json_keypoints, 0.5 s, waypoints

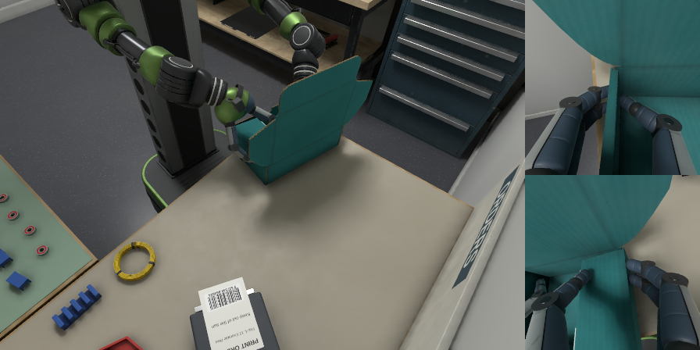R 510 -112 895, 73 8 -68, -11 -96 -24, 51, tips 0 -40 147, 12 28 147, -12 30 147. L 553 99 854, 82 3 -57, -10 -98 -18, 4, tips 0 16 142, 12 -6 147, -12 -3 146. Base. Camera 885 -462 1447, -45 43 -78, 67 74 2
{"right": {"points": [423.3, -122.0, 976.5, 514.4, -77.3, 903.2, 506.4, -146.2, 886.0], "thumb": [0.0, -39.7, 147.2], "index": [11.5, 27.7, 146.7], "middle": [-11.5, 30.0, 146.9]}, "left": {"points": [454.9, 96.1, 922.7, 552.1, 87.8, 851.7, 554.3, 110.8, 856.0], "thumb": [0.0, 16.1, 142.1], "index": [11.5, -6.2, 147.2], "middle": [-11.5, -3.0, 146.3]}, "base": [0.0, 0.0, 0.000]}

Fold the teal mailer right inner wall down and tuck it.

{"right": {"points": [436.1, -109.5, 936.0, 523.5, -110.9, 853.2, 521.2, -130.8, 853.5], "thumb": [0.0, -7.1, 137.1], "index": [11.5, 6.1, 139.7], "middle": [-11.5, 5.3, 139.9]}, "left": {"points": [451.4, 97.8, 912.2, 550.3, 89.2, 843.9, 552.4, 108.8, 847.5], "thumb": [0.0, 5.5, 138.4], "index": [11.5, 11.2, 138.6], "middle": [-11.5, 12.6, 138.1]}, "base": [0.2, 0.1, 0.000]}
